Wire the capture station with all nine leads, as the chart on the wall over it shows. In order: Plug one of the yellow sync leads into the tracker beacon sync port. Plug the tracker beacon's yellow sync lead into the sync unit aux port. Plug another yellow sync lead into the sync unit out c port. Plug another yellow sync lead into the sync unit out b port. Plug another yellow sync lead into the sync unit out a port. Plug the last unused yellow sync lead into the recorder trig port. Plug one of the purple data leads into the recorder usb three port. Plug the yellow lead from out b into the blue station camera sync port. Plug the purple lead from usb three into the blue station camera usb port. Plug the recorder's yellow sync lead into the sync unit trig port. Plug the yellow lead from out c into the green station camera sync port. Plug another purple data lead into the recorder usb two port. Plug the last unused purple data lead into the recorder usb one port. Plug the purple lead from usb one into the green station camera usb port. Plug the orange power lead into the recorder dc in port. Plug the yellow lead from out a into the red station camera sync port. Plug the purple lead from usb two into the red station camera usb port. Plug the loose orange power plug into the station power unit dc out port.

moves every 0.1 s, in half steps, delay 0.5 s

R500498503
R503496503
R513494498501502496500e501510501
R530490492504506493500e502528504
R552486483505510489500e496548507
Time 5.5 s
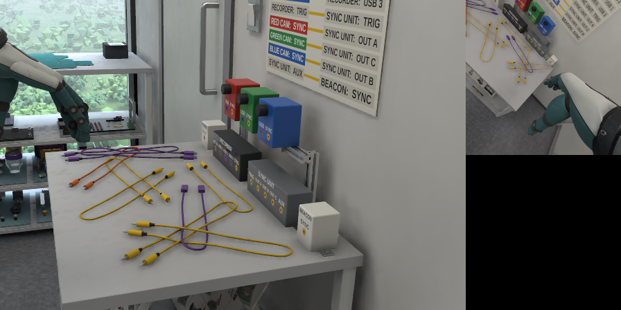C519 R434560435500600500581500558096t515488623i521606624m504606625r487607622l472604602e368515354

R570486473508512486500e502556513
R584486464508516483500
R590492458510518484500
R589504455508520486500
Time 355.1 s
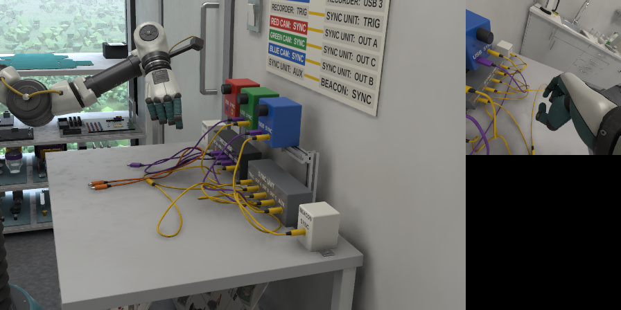C519 R474587542524597496516492402005t517532606i518562608m506543574r490540566l478539560e386578559

Rt500499501i500501500
R497496500500492503500
R497498497503482506500t500499500
R496498496504468510500
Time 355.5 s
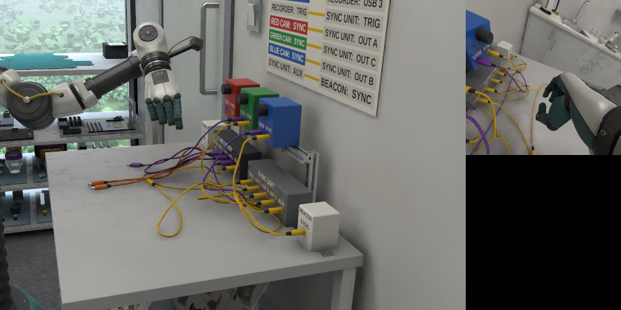C519 R473586542524597496516492402005t517532606i518562608m506543574r490540566l478539560e386579558

R494500497505458513500
R492500500503446517500
R489502503502438521500
R487502507502432521500
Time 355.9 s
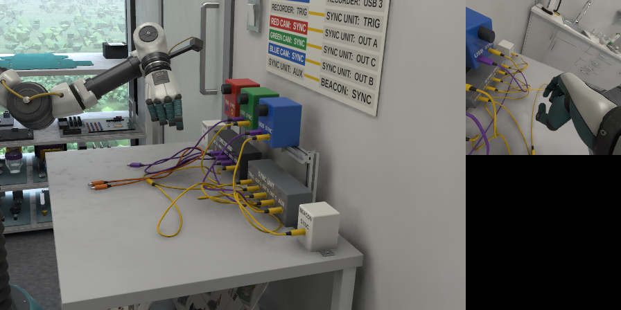C519 R473586542522597498521493402006t517532607i518562608m506543574r490540566l478539560e386578557

R485502510502432521500
R480504512500430520500
R478506512500432520500
R475508512500430520500
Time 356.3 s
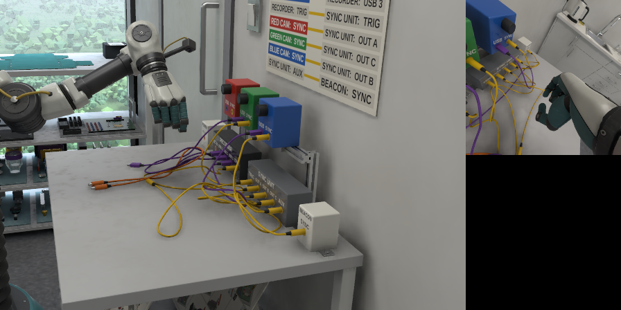C519 R472587542513599505548499413006t517532606i518563608m506543574r490540566l478539560e384578549

R473508513502430521500
R472510512503430520500
R471512511506430517500
R469514509507430515500
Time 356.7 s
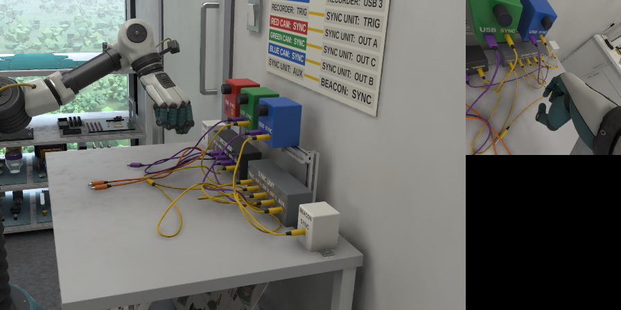C519 R468589544492599507585510449006t517531606i518563608m506543574r490540566l478539560e379572533

R465516511512430514500
R465518511513432512500
R463520509516430510500
R461524509517430508500
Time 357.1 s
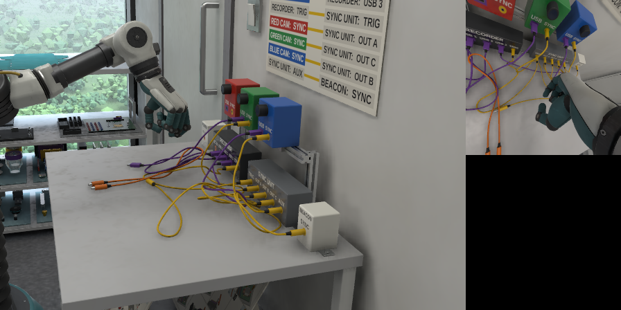C519 R463592546477597501597523494006t517532606i518563608m506543574r490540566l478539560e376564524

R458526507518430504500
R455528507520432500500
R453530505520430497500
R449534504520430497500
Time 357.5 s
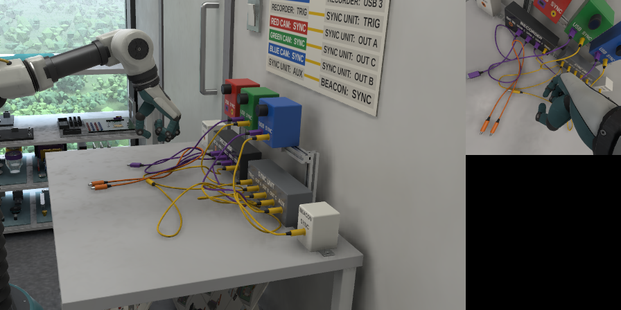C519 R456596548469595495586530541006t517532606i518563608m506543574r490540566l478539560e374558518

R446538504520430494500
R444544504520430491500
R442546503520432488500
R446546501517440488500
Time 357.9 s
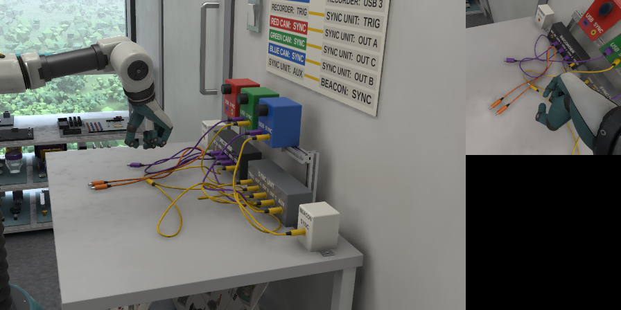C519 R448603549471596493556523579006t517532606i518563608m506543574r490540566l478539560e372553515

R453540500514450488500
R463530501511462491500
R472520501508474494500
R483510500504486498500
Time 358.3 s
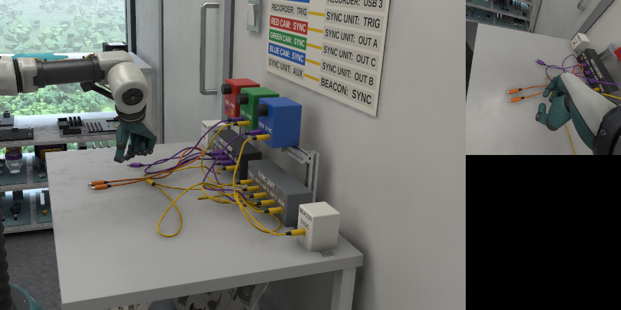C519 R439610549479597493519511598006t517532606i518563608m506543574r490540566l478539560e370552513

hold
hold
hold
R496496502
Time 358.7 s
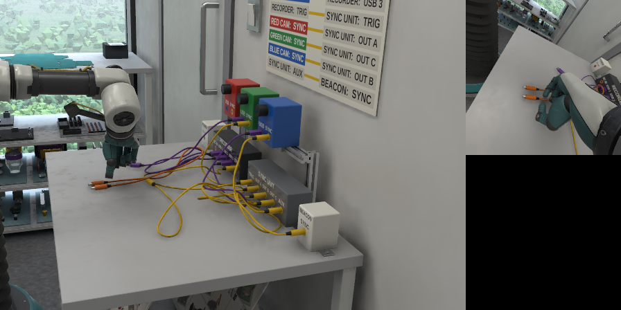C519 R431619550488599498486501599006t517532606i518563608m506543574r490540566l478539560e368553511

hold
R499506507
R503516514500498500500
R505524521500496503500
R506524522
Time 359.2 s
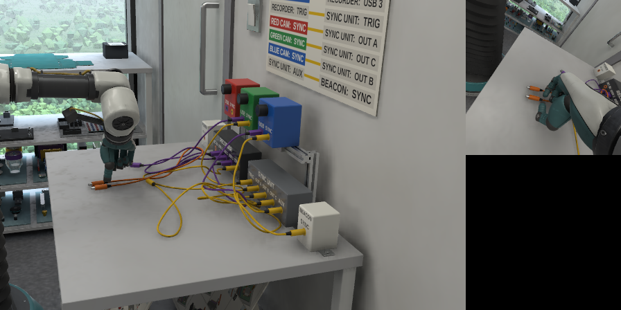C519 R430620550487599498484500599006t517532606i518563608m506543574r490540566l478539560e368553512

R502522516499498501500
R499520507
R496514502
R496512502
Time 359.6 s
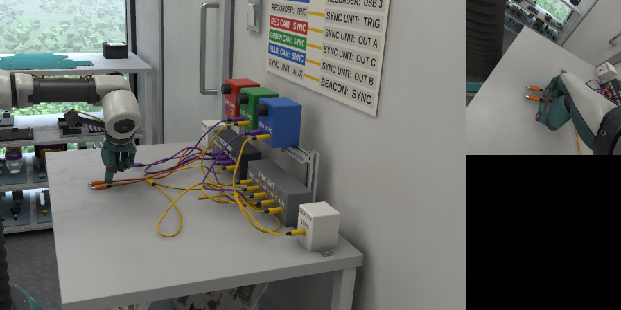C519 R431623552487599498483500598006t517531606i518563608m506543574r490540566l478539560e368561515

R497506500
R497504500
R497504500
hold
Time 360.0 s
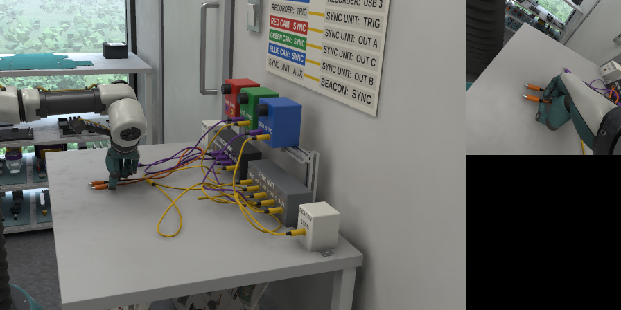C519 R432628554486599497482500598006t517531606i518563608m506543574r490540566l478539560e369567519

Rt500500501
hold
hold
Rt500504501i500496501
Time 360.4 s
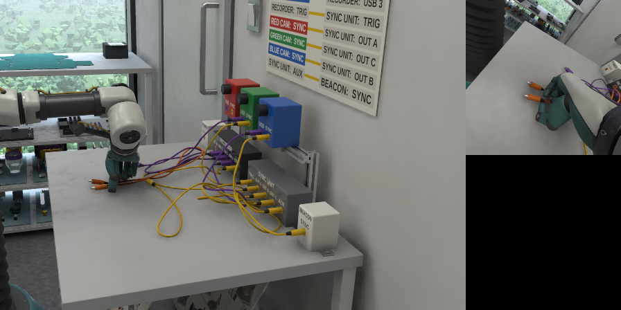C519 R432628554486599498482500598006t517531606i518562607m506543574r490540566l478539560e369568519

hold
Rt500504500i500495500
Ri501495500
Ri501495500
Rt500498500
Rt500496500i500495500
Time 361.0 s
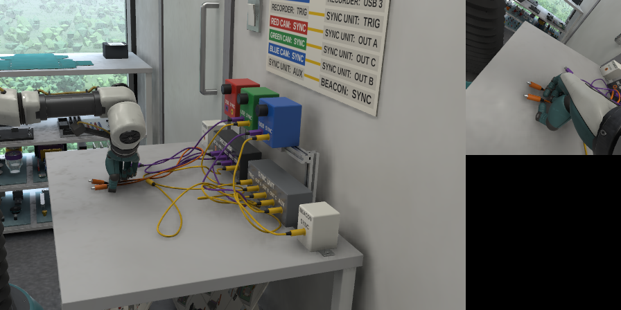C519 R432628554486599498482500598003t517533606i518561608m506543574r490540566l478539560e369568519

R497504497
Ri500496500
Rt500501500i500499500
Rt501505499i501496498m500500499r500501498l500500499
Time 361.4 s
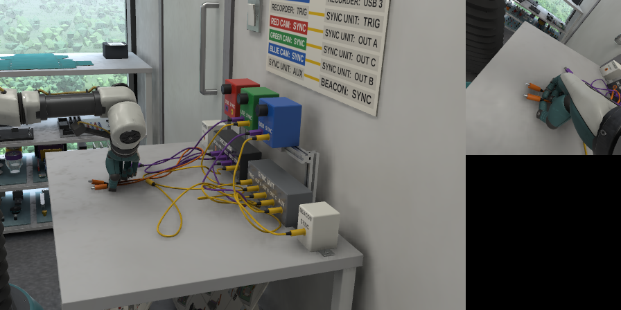C519 R432628554486599498482500598000t517536606i519557608m506543574r490540566l478539560e369568520

Rt501509497i502493496m500500497r500500497l501500497
Rt501510496i502491495r500500497
Rt501509495i501491495m500500497r500500497l501501497
R494500500t501509496m500500497r500500497
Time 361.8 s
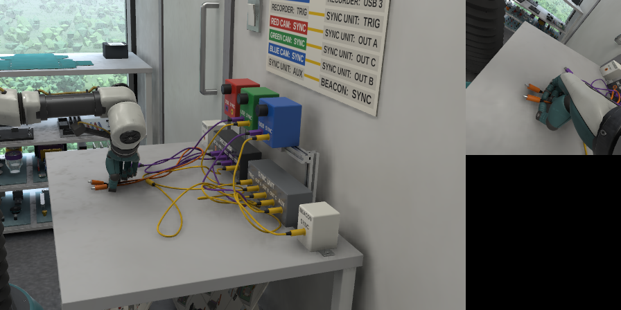C519 R432628554486599498482500598000t517533606i519554607m506543574r490540566l478539560e369568520

R494494500m500500497r500500497l500500498
R497488500m500500497r500500497l500500498
R499482501i500491495m500500497l500500498
R499478501t500507497i500493497m500500497r500501497l500501498
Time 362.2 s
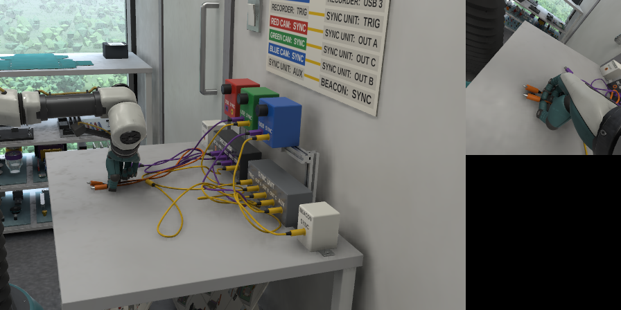C519 R432628554486599498482500598000t518537605i522552606m506543571r490540563l479539557e369568520

R497476500500500500500t500504498i499496498m500500497l500501498
R497480500m500501498l500501498
R496486502i499495498m500501498r499501499
Ri501495498m500501499l500501499
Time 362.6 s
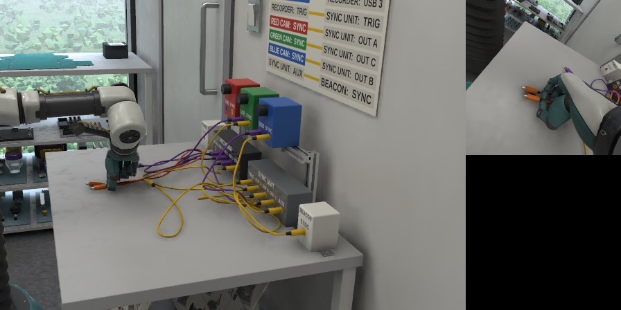C519 R432628554486599497482500598000t518537605i521552607m506543568r490540560l479540554e369567519

hold
Rr500501499
hold
hold
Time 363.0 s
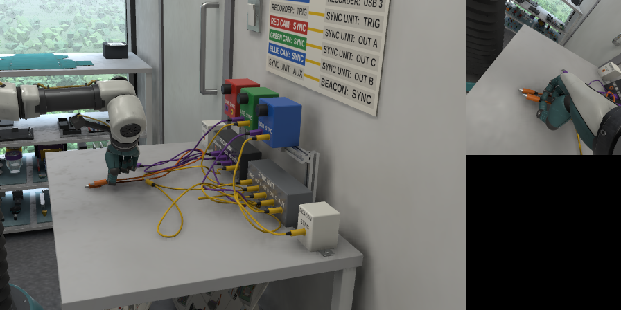C519 R432624554486599497482500598000t518536606i519552607m507544564r490541557l478541552e369565518

R499498501
R500498503
hold
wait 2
R504480510500508500500t501506498i501494497m500501500r500501500
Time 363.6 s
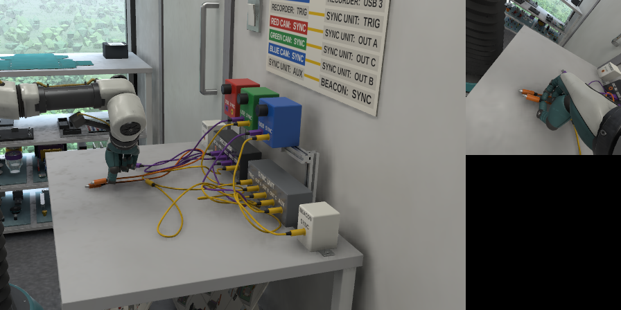C519 R432624554486599497482500598000t518536606i519552608m507544563r490542556l478542551e369564517

R513462518501516501500t501507497
R523442528504526504500i501494496
R531430537507536504500
R539416551509550505500
R545410563509560508500
